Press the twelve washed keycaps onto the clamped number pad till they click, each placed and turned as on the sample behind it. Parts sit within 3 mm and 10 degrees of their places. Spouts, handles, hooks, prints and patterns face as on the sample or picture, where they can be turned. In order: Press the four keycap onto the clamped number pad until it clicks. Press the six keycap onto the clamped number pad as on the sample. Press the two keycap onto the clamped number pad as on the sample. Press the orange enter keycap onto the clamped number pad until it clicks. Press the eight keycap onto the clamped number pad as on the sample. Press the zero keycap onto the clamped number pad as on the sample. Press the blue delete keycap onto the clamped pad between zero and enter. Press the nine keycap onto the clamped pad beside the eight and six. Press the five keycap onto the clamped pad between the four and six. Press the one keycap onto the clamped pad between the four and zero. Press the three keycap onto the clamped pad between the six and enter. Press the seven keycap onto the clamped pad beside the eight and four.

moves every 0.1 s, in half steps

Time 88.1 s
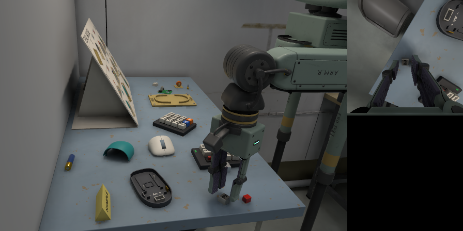C524 R534589368499600500430500571030e622529393

R500502500
hold
hold
R500506500500502500500
R500514500500504500500
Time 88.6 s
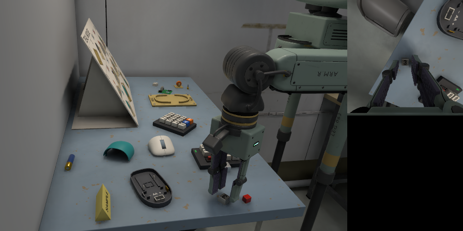C524 R535589368500600500430500572030e622530392

R500514500
R500506500500502500478
R500502500
hold
hold
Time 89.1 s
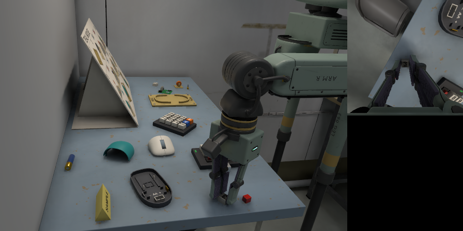C524 R535591368500600500432500573017e622531392

hold
hold
R500498500
R500484500
R500470500498500501500
